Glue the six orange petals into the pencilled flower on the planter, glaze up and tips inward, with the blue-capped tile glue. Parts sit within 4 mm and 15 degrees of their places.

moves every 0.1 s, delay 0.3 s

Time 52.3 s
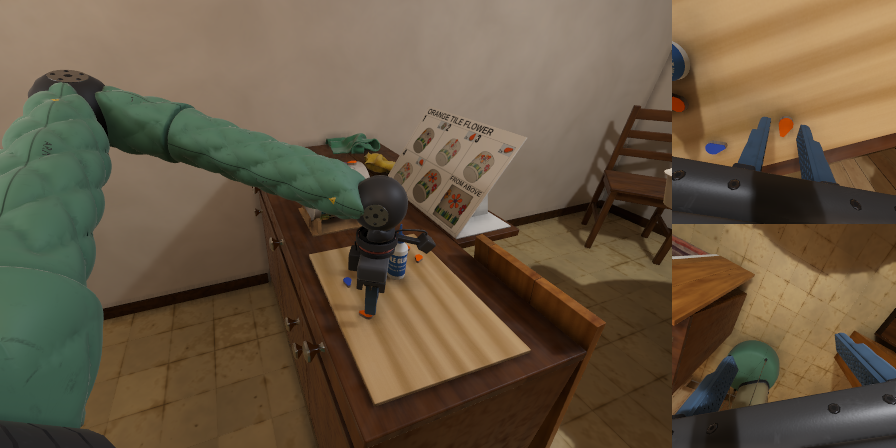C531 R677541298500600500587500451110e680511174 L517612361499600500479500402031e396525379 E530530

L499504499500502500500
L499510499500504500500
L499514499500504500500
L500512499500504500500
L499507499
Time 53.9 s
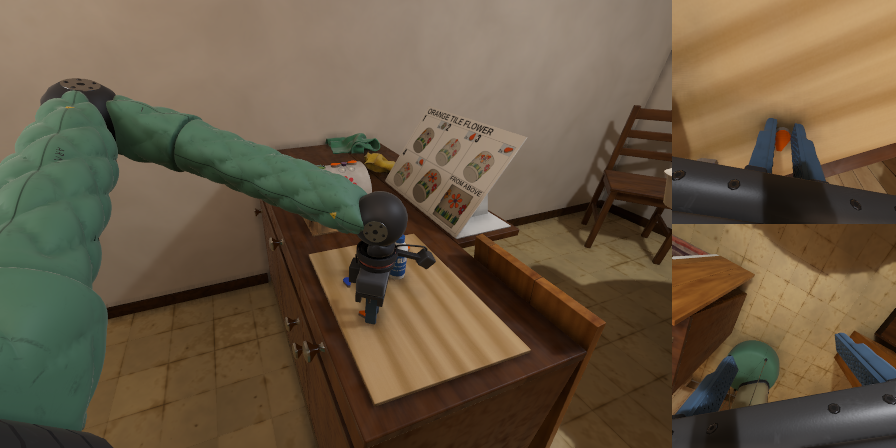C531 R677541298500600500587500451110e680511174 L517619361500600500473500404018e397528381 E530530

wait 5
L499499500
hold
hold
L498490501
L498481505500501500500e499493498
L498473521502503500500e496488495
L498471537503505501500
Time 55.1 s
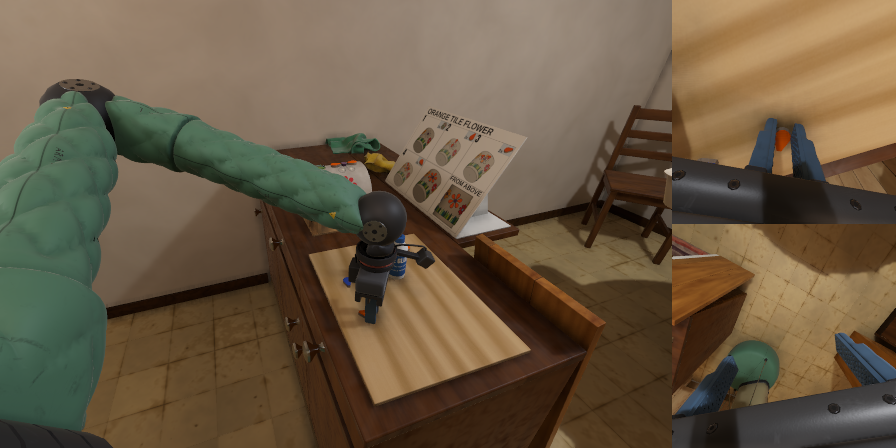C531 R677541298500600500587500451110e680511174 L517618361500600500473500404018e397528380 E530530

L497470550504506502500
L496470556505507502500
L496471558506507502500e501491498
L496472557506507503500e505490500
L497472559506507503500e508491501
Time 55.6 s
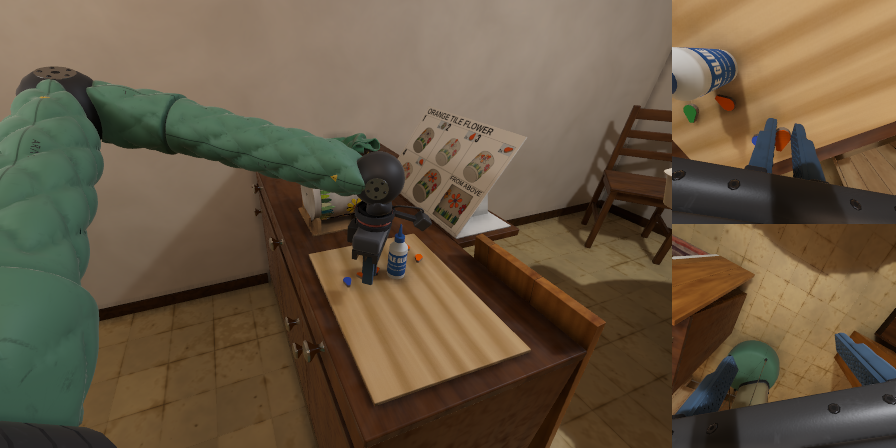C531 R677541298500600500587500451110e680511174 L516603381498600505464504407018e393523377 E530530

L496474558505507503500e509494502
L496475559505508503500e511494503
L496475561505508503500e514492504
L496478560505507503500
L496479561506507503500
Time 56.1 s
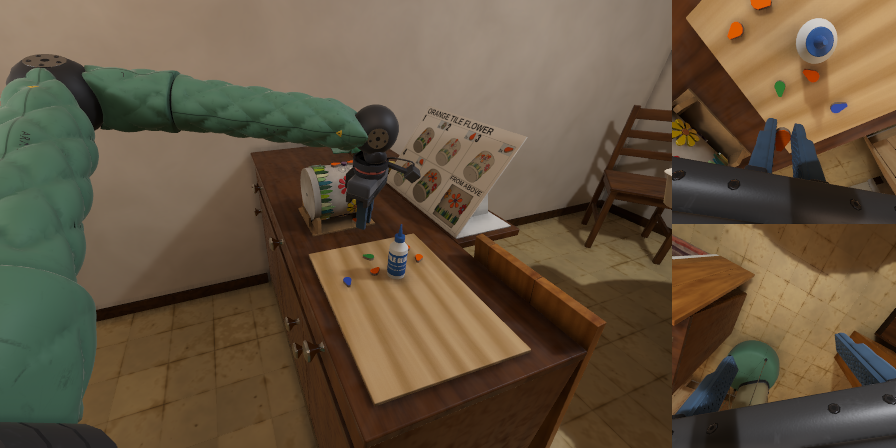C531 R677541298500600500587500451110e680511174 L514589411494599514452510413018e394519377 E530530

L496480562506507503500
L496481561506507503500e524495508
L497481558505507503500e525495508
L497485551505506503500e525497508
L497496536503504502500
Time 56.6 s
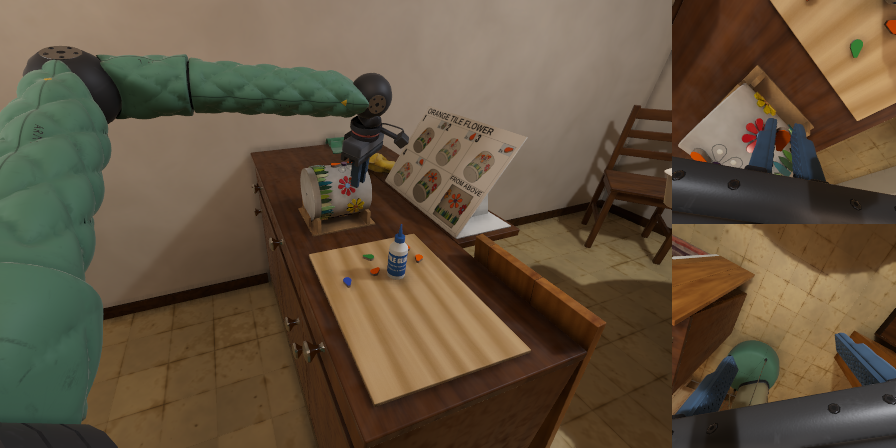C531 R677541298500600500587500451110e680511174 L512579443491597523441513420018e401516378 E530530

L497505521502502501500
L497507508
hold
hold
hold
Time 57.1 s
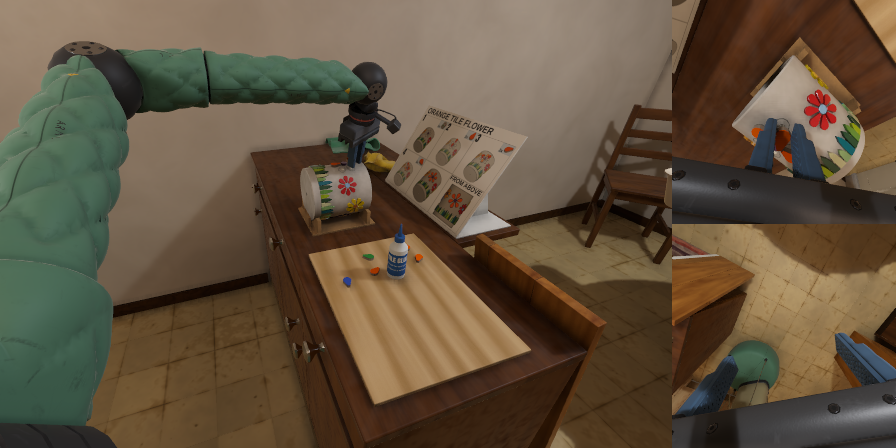C531 R677541298500600500587500451110e680511173 L511578459490596527436514425018e407516380 E530530

hold
hold
L500499500
hold
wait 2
L499502499500502500500
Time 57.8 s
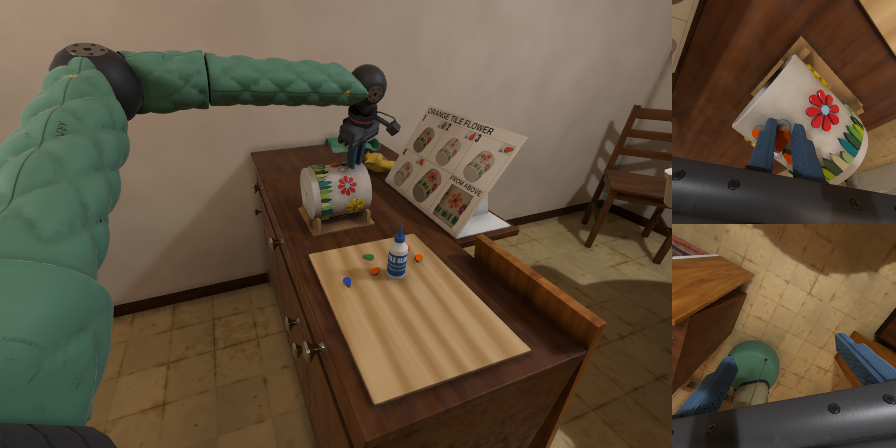C531 R677541298500600500587500451110e680511173 L512578460490596528436515425018e407516381 E530530

L499506500500503501500
L498508501
L498507502
L498504501
hold
hold
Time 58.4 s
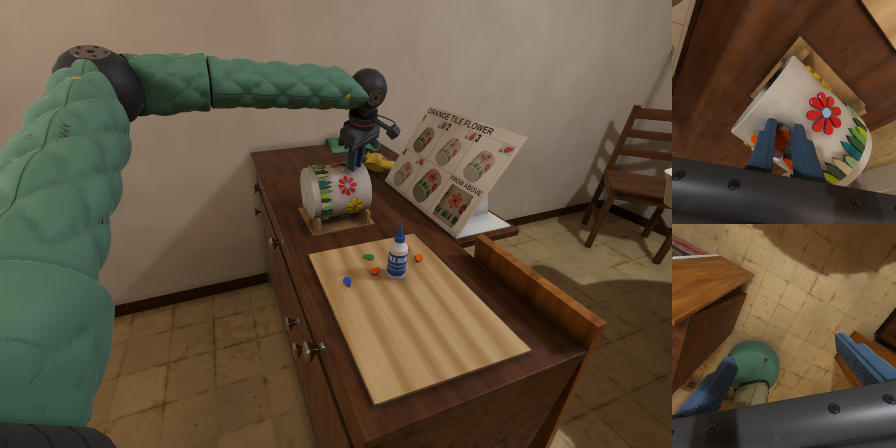C531 R677541298500600500587500451110e680511173 L511581460490595528433514427018e407517381 E530530

L498500500500500500510
L498500500500500500504
hold
hold
L499495498
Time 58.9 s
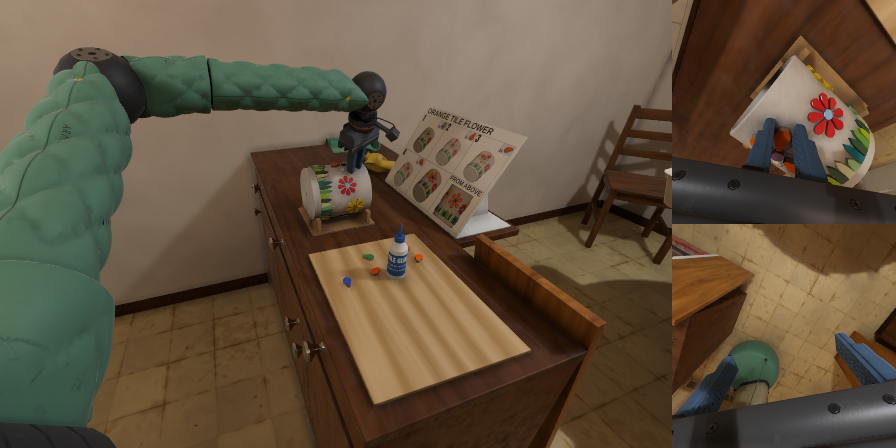C531 R677541298500600500587500451110e680511173 L511582460490595528433514427025e407518381 E530530

L500487496
L504482491500497499500
L508481485500491497500
L514491478499482494509e512494502
L521506470498471491500e516499505
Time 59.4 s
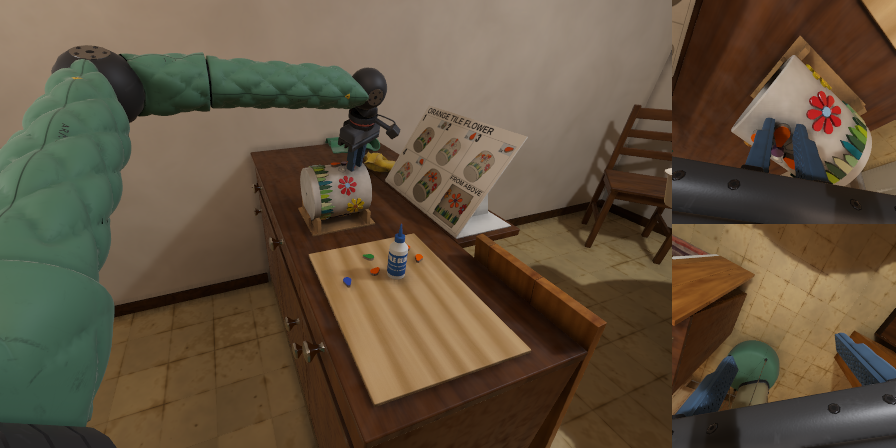C531 R677541298500600500587500451110e680511173 L512578459490596528435514426022e407516380 E530530

L526520465497464489500e518504507
L526527464497461489500e518507508
L526528464497460489500e519508508
L526528464497460490500e520510509
L526529464496459491500e522510509
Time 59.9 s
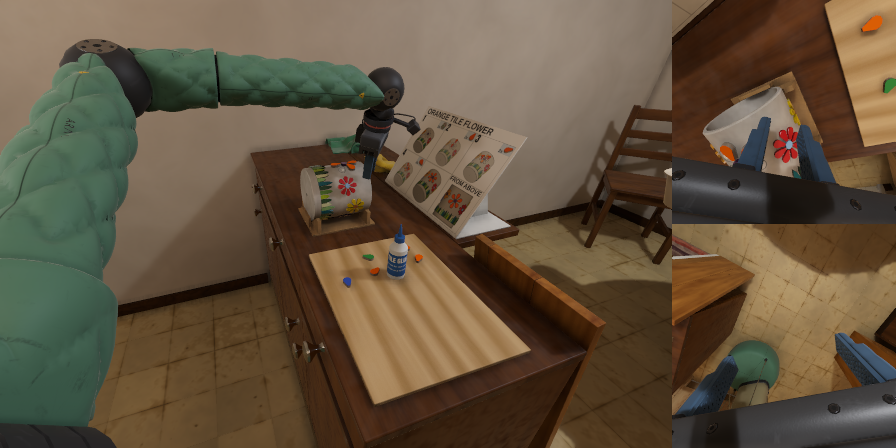C531 R677542298500600500587500451110e680511174 L523582444492598520481518404031e411515382 E530530

L525529465496460492500e523509509
L525530465496460493500e524509508
L526531463495459494500e525509508
L525528466495460495500
L525527466495461495500
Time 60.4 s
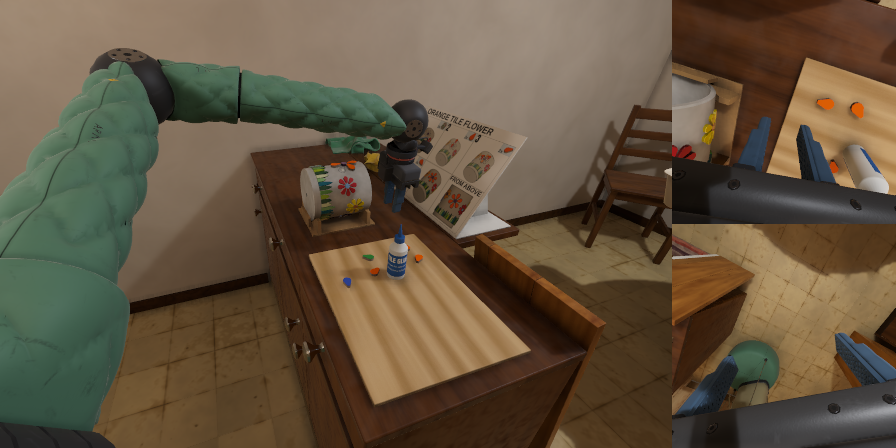C531 R677542298500600500587500451110e680511173 L538598426496599510553511416031e420519385 E530530

L520523471496467496500
L514516479497476498500
L508509487498485499500
L503503494
hold
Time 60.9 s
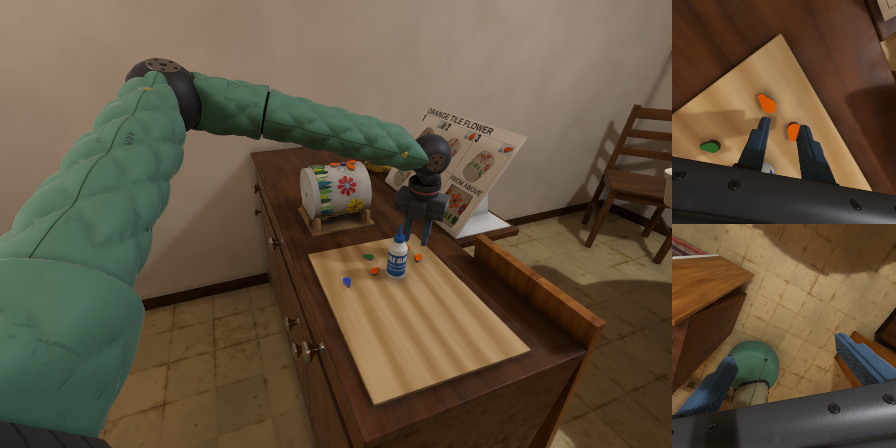C531 R677541298500600500587500451110e680511173 L549612411499600501592501461031e429522388 E530530

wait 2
L499499500
L499500500
L499505500
L499510499500502499500e509507503
L499513499e508507503
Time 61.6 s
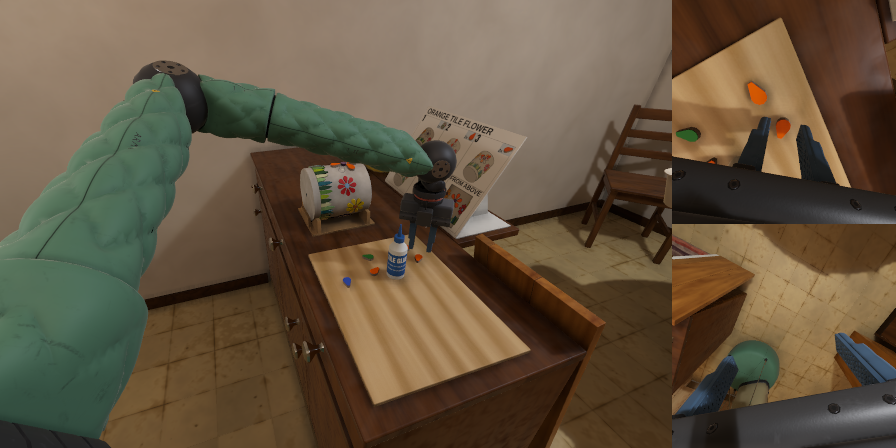C531 R677541298500600500587500451110e680511174 L550613409499600500594501466031e430523388 E530530

L499512499500502500500
L498507499
hold
hold
L499499500500500499484
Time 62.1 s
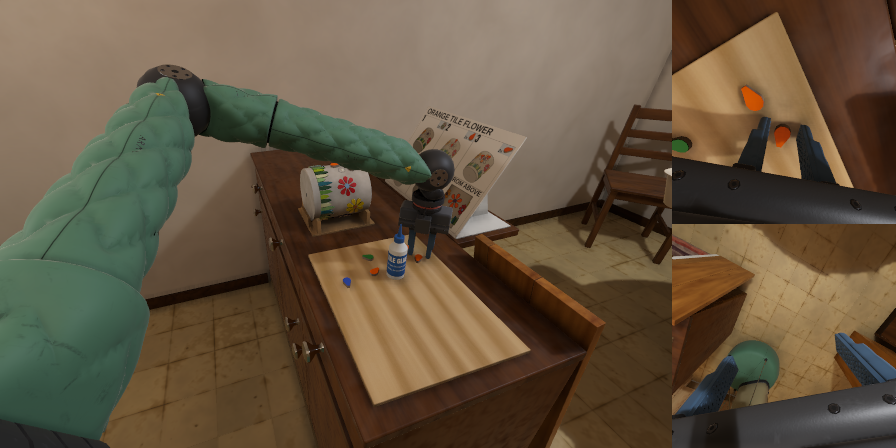C531 R677542298500600500587500451110e680511174 L550618409500600500593500464031e431524389 E530530

hold
hold
hold
hold
L499498499500500500497
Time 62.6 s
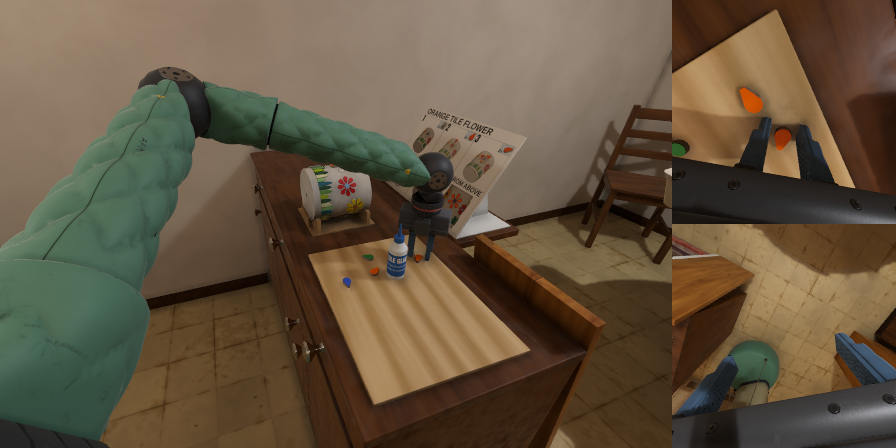C531 R677542298500600500587500451110e680511174 L550619409500600500593500464018e430525389 E530530

L499498499500500500497
L499499499500500500497
L498499500500500500497
L498499500500500500497
L499498500500500500497
L499499499500500500497
L499499499500500500497
L499499500500500500497
L499498500500500500497
L498493500500500500497
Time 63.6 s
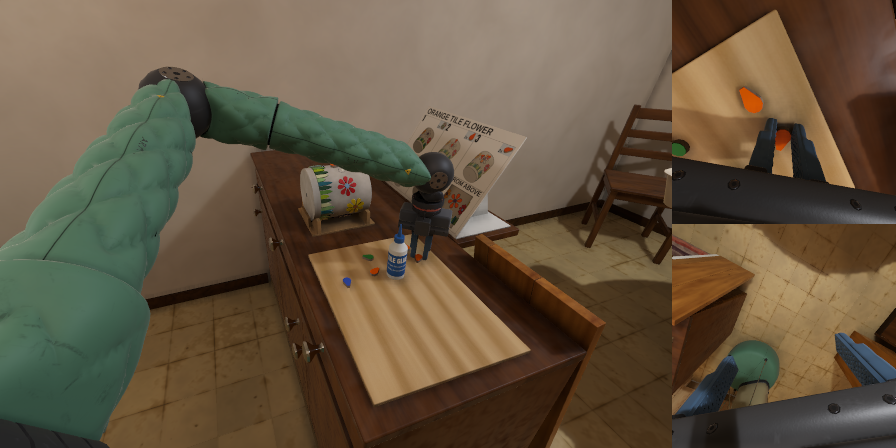C531 R677542298500600500587500451110e680511174 L550619409500600500593500464018e431525389 E530530

L498483500500500500497
L493470507499499499500
L486458518497498499500
L480449528495497498500e485491495
L476447534495496498500e487491495
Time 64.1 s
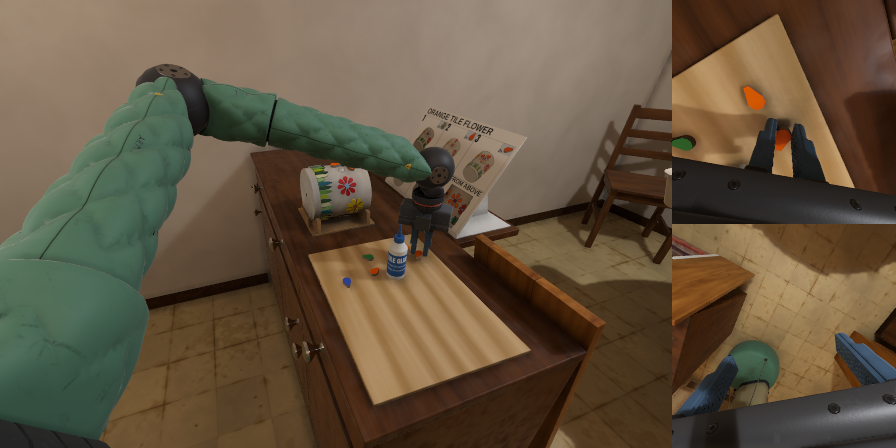C531 R677542298500600500587500451110e680511173 L549613410500600500593500464018e429523388 E530530

L474449537495496498500e489494496
L472454541494496499500e491497497
L469458545494496499500e495498498
L468463547495496499500
L466466549495496498500
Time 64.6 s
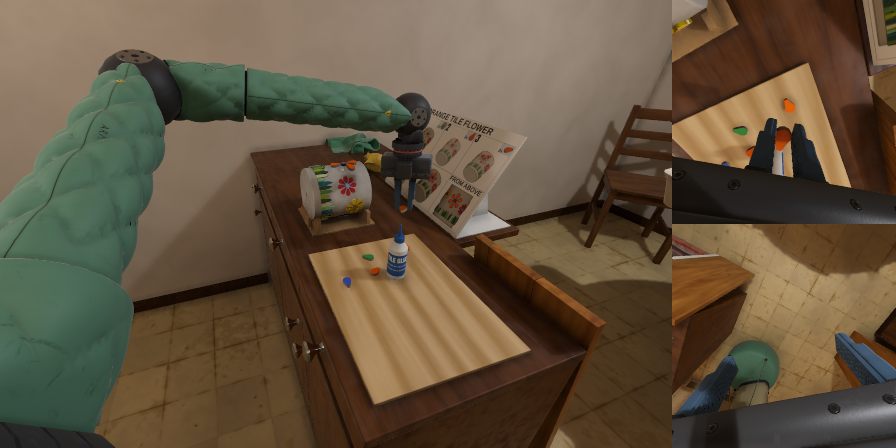C531 R677541298500600500587500451110e680511174 L538587428504599490595494471018e419518385 E530530

L465471550495496498500
L464479552495496499500
L463486553494496500500e521506507
L464496552494496499500
L466507550495497499500
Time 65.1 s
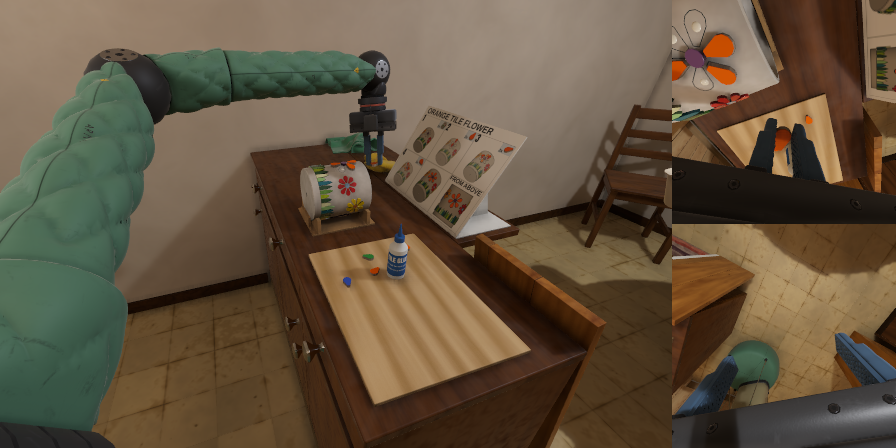C531 R677541298500600500587500451110e680511173 L520572454508598481597488479018e417519384 E530530

L472517538497497500500
L485520520499498500500
L493515506
L497507500500500500500
hold
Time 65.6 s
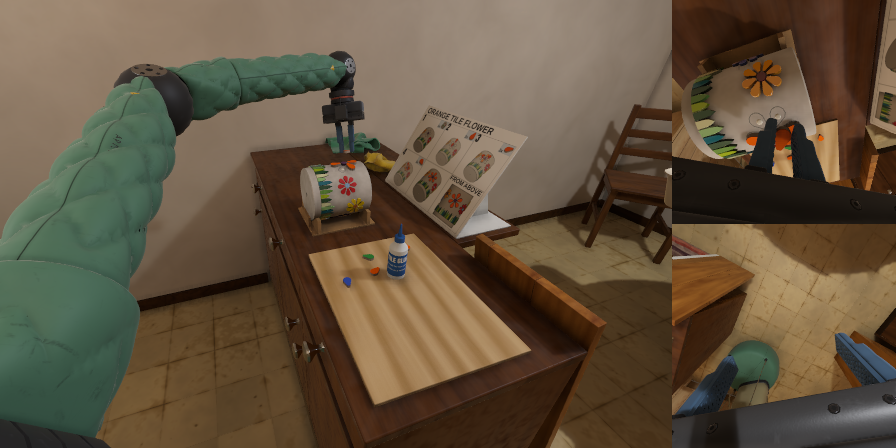C531 R677541298500600500587500451110e680511173 L506576475510596473598485485018e423525387 E530530

hold
hold
hold
L500503498499500500500
L500507496
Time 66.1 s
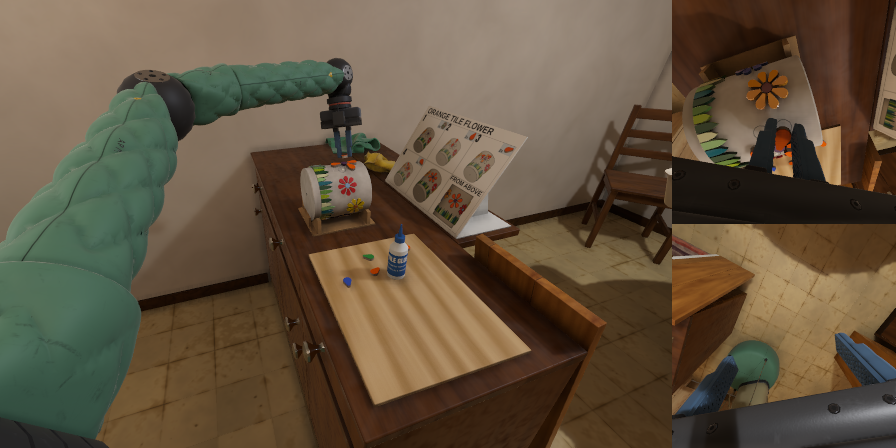C531 R677541298500600500587500451110e680511173 L505578475510596473598485485018e423526388 E530530

L500509496498500499500
L500507496498500499500
L500504497
L500501498
hold
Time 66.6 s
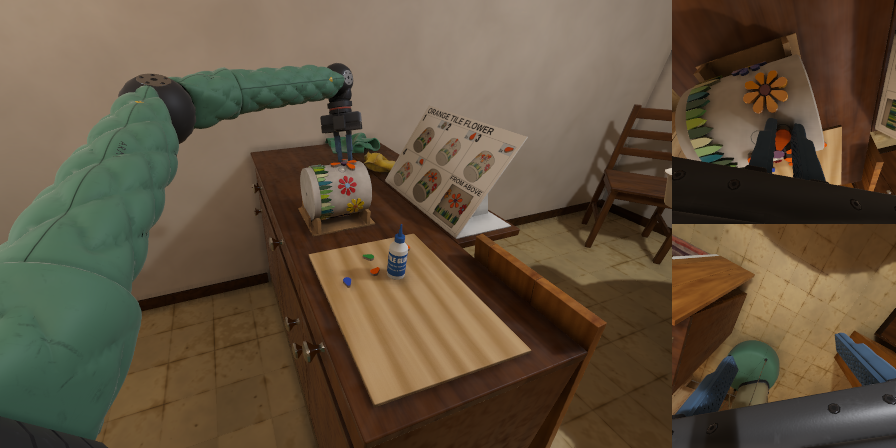C531 R677541298500600500587500451110e680511173 L506582474511595471598484486018e423528388 E530530

hold
L500501498499500500510
L500501498499500500504
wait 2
L499497500
L498490502
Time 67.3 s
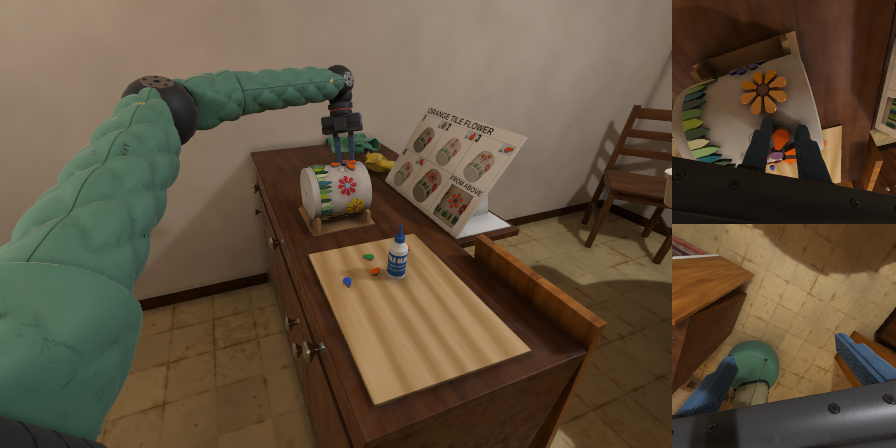C531 R677541298500600500587500451110e680511173 L506582474511595470598485486022e424528388 E530530

L498481502501499500500
L501476498
L507471487502497501509e507486498
L515468474503494503500
L522473462504490505500
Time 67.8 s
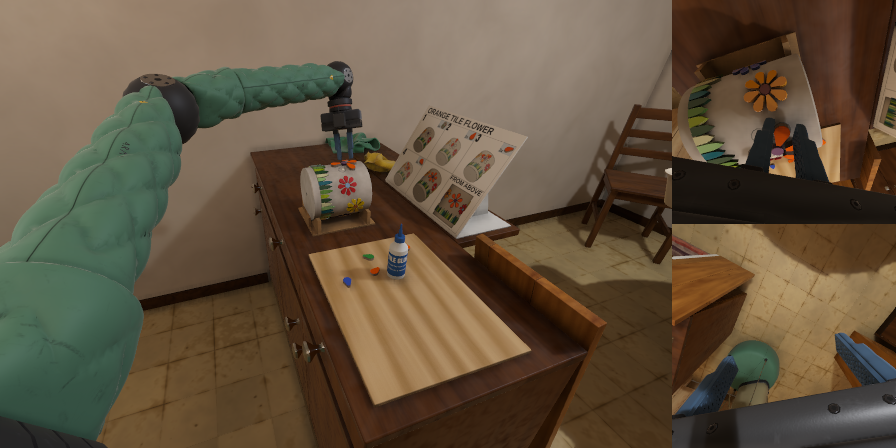C531 R677541298500600500587500451110e680511173 L506577475511595470598485486022e424526388 E530530

L529485454505488505500
L530503453505488505500
L529520453505488505500e498494497
L526534457505488504500e501499500
L524540460505488503500e505504503
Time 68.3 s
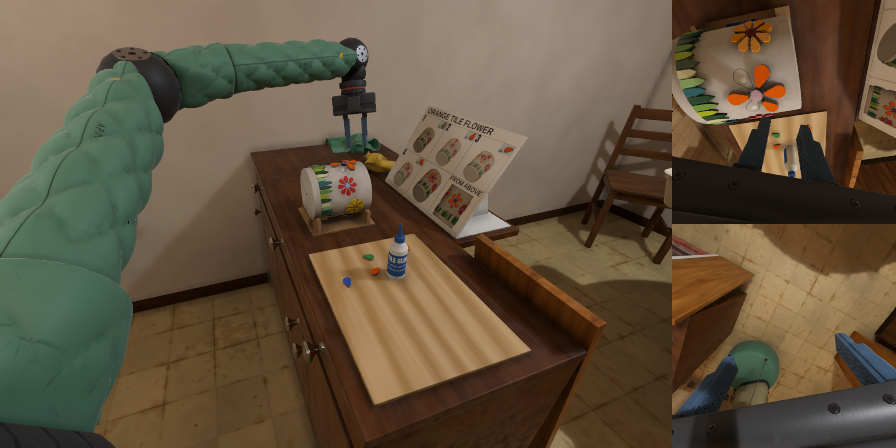C531 R677541298500600500587500451110e680511173 L517566459508597478600492500031e418516384 E530530

L523543463505489503500e509506504
L522545463505490503500e513506505
L523544463505490502500e516506506
L522544463504489502500e519507507
L521543464504490502500e523506507
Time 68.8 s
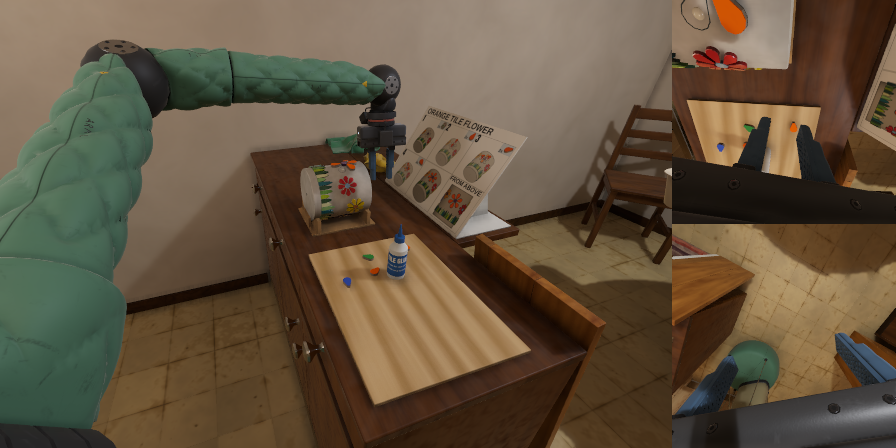C531 R677541298500600500587500451110e680511173 L531585438504599489598498520031e418515383 E530530

L519540467505491502500
L516532473504492501500
L511523481503494501500
L506512489
L501504495
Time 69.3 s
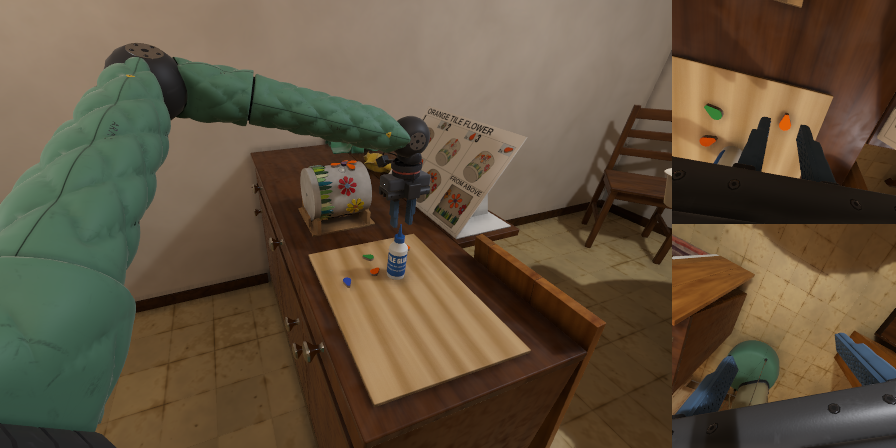C531 R677542298500600500587500451110e680511173 L542608420500600498593500537031e425517386 E530530

hold
hold
L499498500
hold
L499499500
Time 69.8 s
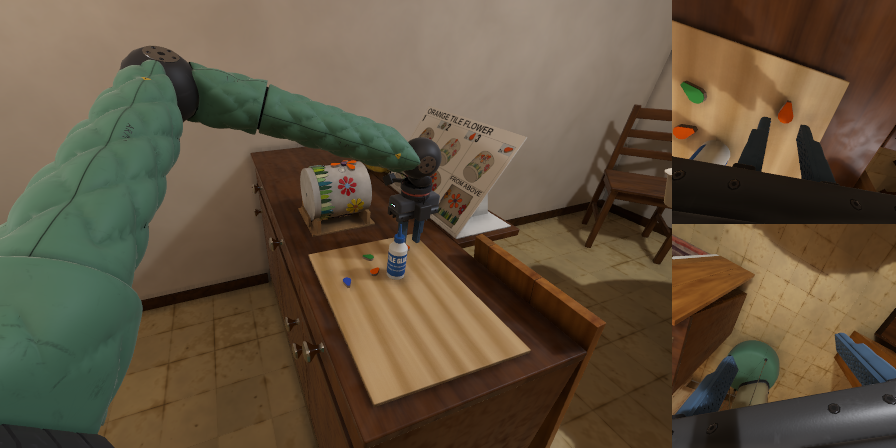C531 R677541298500600500587500451110e680511173 L545613416500600500591500541031e427517386 E530530

L499504500
L499510500
L499513500
L498512500
L498507499
L499502499
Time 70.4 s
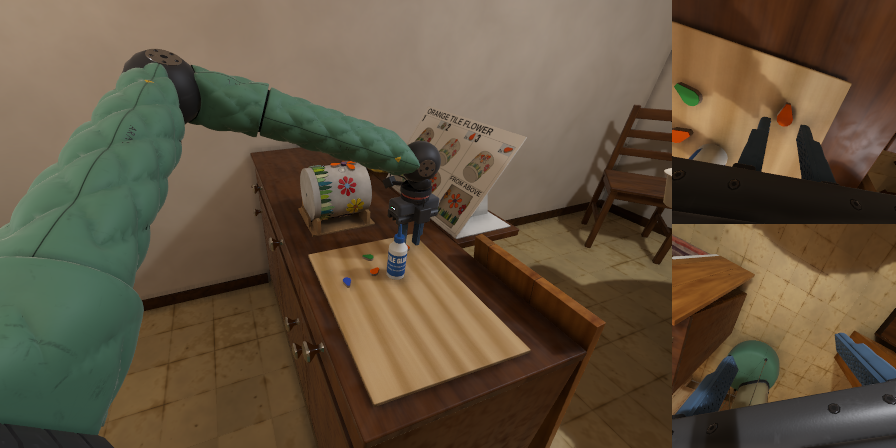C531 R677541298500600500587500451110e680511174 L545617416500600500591500540031e428519387 E530530

hold
L499498500500500500484
hold
hold
hold
hold
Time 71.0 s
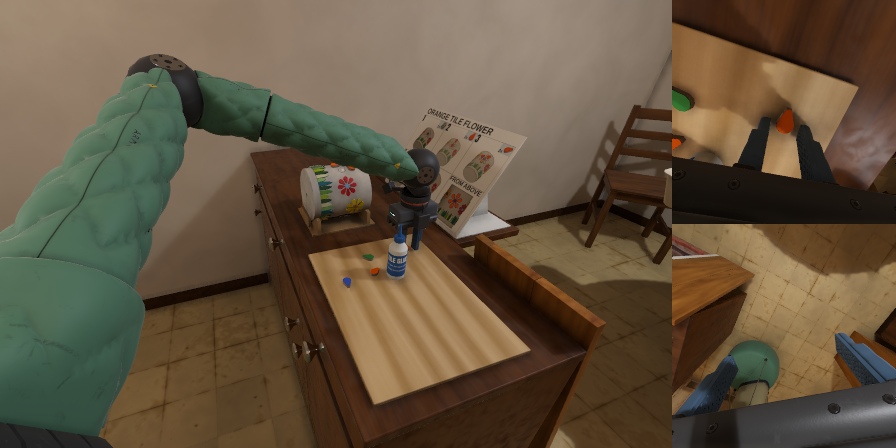C531 R677541298500600500587500451110e680511173 L545619416500600500591500540029e428520387 E530530

L499499499500500499497
hold
hold
L498489501500501500500
L495477503501502500500e502492498
L485464513503506501500e493487495
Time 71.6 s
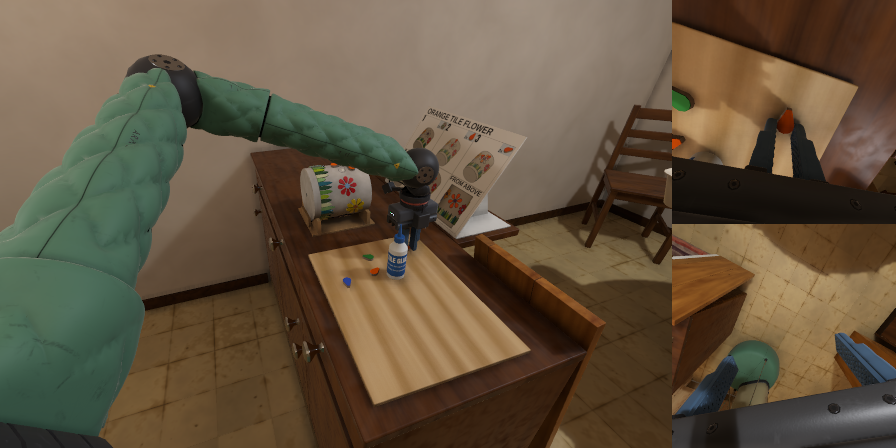C531 R677541298500600500587500451110e680511173 L545619416500600500591500540018e428520387 E530530

L474458523505510502500e485487493
L467454531506514503500e480488492
L464452533506515504500e480488491
L462451535506516504500e480489491
L462454535506516505500e482491491
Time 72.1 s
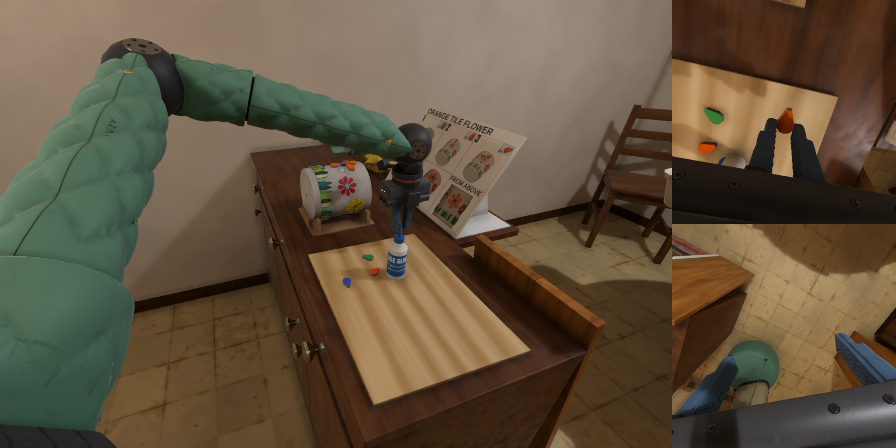C531 R677541298500600500587500451110e680511174 L536602425498600506596500528018e420513384 E530530

L461456537507516505500e483492492
L459460538507516505500e484495493
L457471540506515506500e485498494
L458486538505514506500e488504497
L469500530504510504500
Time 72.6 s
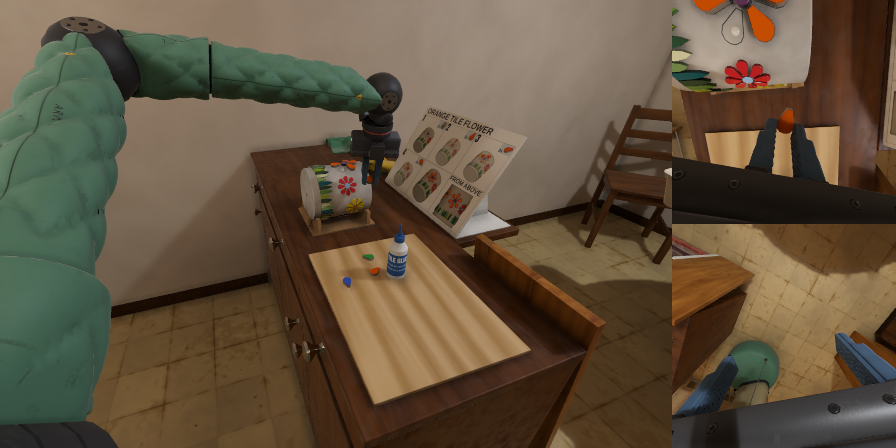C531 R677542298500600500587500451110e680511173 L516579444494598518600507499018e406508377 E530530

L483508517502505502500
L493508507
hold
hold
L499498498501500500500
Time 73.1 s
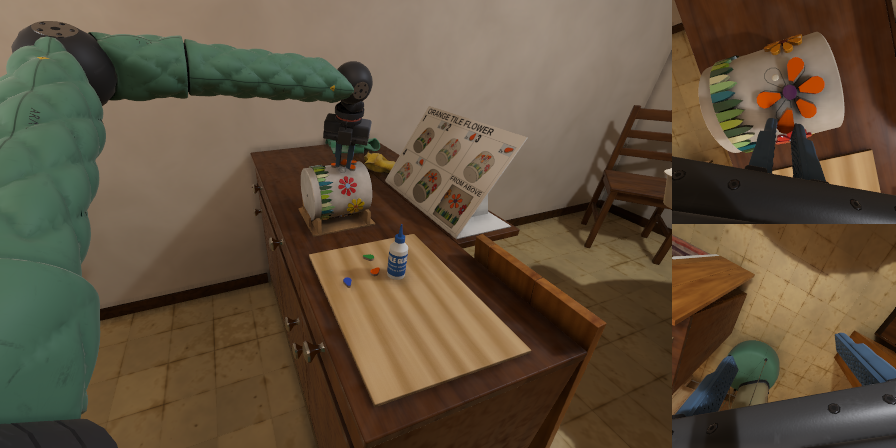C531 R677541298500600500587500451110e680511173 L503578456491597524598513485018e401510376 E530530

L499499499
hold
L499500500
L499503500501501500500
L498507500502502501500e504511506
